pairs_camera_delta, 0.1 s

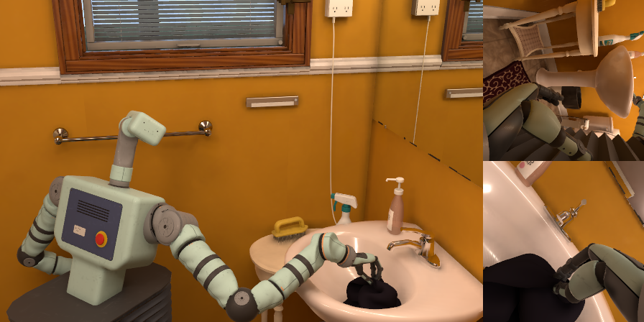R 387 348 1588, 39 87 31, 90 -43 10, 1, tips 9 30 103, 18 42 105, 7 46 105. L -342 447 1955, 55 -13 -82, -75 -51 -42, 81, tips 13 10 103, 18 -89 104, 3 -90 105. Camera 1700, 0 -94 -34

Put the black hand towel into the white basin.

R: position x=+0 y=+9 z=+3 rotation rx=+0.1 ry=+0.0 rz=-0.1 grip=-1 thumb thumb_x=+9 thumb_y=+34 thumb_z=-19 index index_x=-3 index_y=-24 index_z=-14 middle middle_x=-3 middle_y=-11 middle_z=-6 | L: position x=+1 y=+9 z=+3 rotation rx=+0.2 ry=+0.1 rz=-0.4 thumb thumb_x=+0 thumb_y=+0 thumb_z=+0 index index_x=+0 index_y=+0 index_z=+0 middle middle_x=+0 middle_y=+0 middle_z=+0
